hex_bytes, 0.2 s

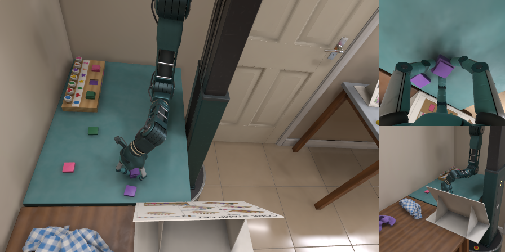R -74 894 475, 0 100 0, 95 0 30, 39, tips 0 -24 150, 26 15 152, -25 15 152. Base. Camera 919, 13 77 63, 99 -16 0

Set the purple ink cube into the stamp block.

96D7AA7947FC80191DD678007F47FC800800800800800800800800800
